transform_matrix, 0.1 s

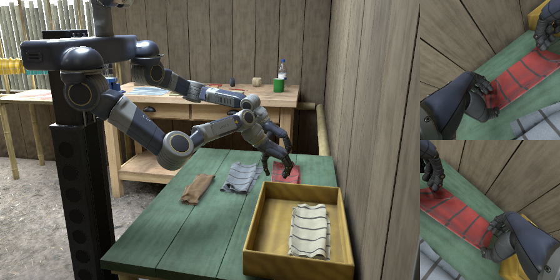R 596 124 64, 3 7 -100, 99 15 4, 42, tips 15 18 124, 21 76 126, 4 75 125, -13 76 122, -28 78 109. L 585 321 65, 3 -7 -100, -100 6 -4, 42, tips 15 -18 124, 21 -75 125, 4 -76 125, -13 -76 121, -28 -78 109. Base. Camera 681 -1103 580, -25 92 -30, 97 25 -2
right matrix: -0.147 0.989 0.028 0.596 0.987 0.145 0.070 0.124 0.065 0.037 -0.997 0.064; gripper: 0.042; thumb: 0.015 0.018 0.124; index: 0.021 0.076 0.126; middle: 0.004 0.075 0.125; ring: -0.013 0.076 0.122; little: -0.028 0.078 0.109
left matrix: -0.060 -0.998 0.033 0.585 -0.996 0.058 -0.073 0.321 0.071 -0.037 -0.997 0.065; gripper: 0.042; thumb: 0.015 -0.018 0.124; index: 0.021 -0.075 0.125; middle: 0.004 -0.076 0.125; ring: -0.013 -0.076 0.121; little: -0.028 -0.078 0.109
base: 0.000 0.000 0.000

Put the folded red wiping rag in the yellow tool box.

right matrix: -0.147 0.989 0.031 0.596 0.987 0.144 0.072 0.125 0.067 0.041 -0.997 0.062; ring: -0.012 0.076 0.121; little: -0.027 0.078 0.109
left matrix: -0.061 -0.998 0.033 0.585 -0.996 0.058 -0.072 0.322 0.070 -0.038 -0.997 0.062; thumb: 0.015 -0.019 0.124; index: 0.021 -0.075 0.126
